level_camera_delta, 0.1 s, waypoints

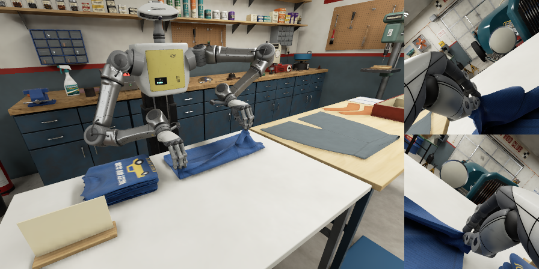R -92 397 614, 24 88 -40, 45 -47 -76, 0, tips 19 50 131, 24 64 136, 7 59 134, -11 57 131. L 189 332 819, 24 88 -41, -45 47 76, 0, tips 19 -52 131, 24 -64 137, 6 -58 134, -11 -54 131. Base. Camera 450, -1 41 91, 100 3 0

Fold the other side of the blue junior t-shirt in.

R494506512496500498500t502519491i498482493m499494498r500501500 L479521535500500500500t502481490i497522491m500506497r499500500 B500500500
